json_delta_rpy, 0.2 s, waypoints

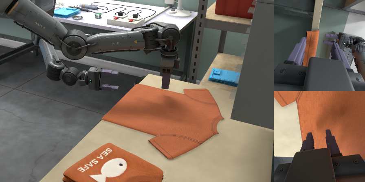R 645 -81 812, 0 0 -100, 0 -100 0, 32. L 413 -1 755, 100 4 0, 0 0 100, 63. Base. Camera 720 -1191 1366, -15 87 -47, 98 19 4

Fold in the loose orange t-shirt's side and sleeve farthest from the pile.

{"right": {"position": {"x": -0.1, "y": 0.6, "z": -0.1}, "rotation": {"roll": 0.1, "pitch": 0.0, "yaw": 0.0}, "grip": 0.33}, "left": {"position": {"x": -0.7, "y": -15.3, "z": 0.1}, "rotation": {"roll": 0.0, "pitch": 0.0, "yaw": -2.6}}, "base": {"forward": 0.0, "left": 0.0, "turn_left": 2.1}}
